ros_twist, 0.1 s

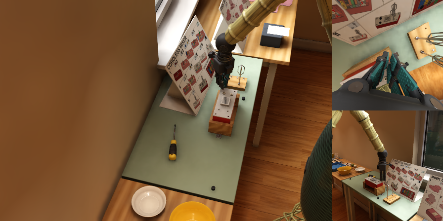R 640 -384 138, 1 -1 -100, -61 -80 1, 8. Base. Camera 286 888 1393, 31 -60 -74, -91 -42 -4

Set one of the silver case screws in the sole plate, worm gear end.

twist: {linear: {x: 0.000, y: -0.002, z: -0.021}, angular: {x: 0.00, y: 0.00, z: 0.00}}
gripper: {position: 0.000}
cmd_vel: {linear: {x: 0.000, y: 0.000}, angular: {z: 0.00}}
